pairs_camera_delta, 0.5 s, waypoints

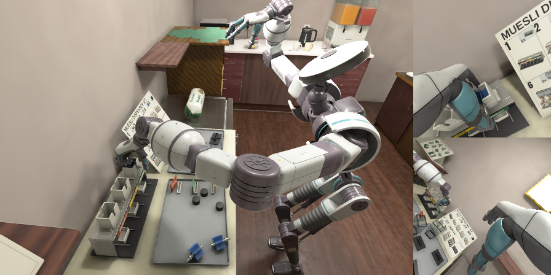R 168 -482 1164, -48 67 56, -81 -11 -57, 119, tips 21 -14 152, 30 130 154, 6 130 155. L -321 124 1013, 0 80 60, 100 5 -6, 63, tips 22 -1 153, 21 -115 155, 9 -54 88. Base. Camera 867, 1 -81 -59

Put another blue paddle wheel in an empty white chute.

R: index index_x=+0 index_y=+0 index_z=+0 middle middle_x=+0 middle_y=+0 middle_z=+0 | L: position x=+0 y=-22 z=-16 grip=+1 thumb thumb_x=+0 thumb_y=+0 thumb_z=+0 index index_x=+0 index_y=-1 index_z=+0 middle middle_x=+0 middle_y=+0 middle_z=+4 | base forward=+0 left=+0 turn_left=+0.0
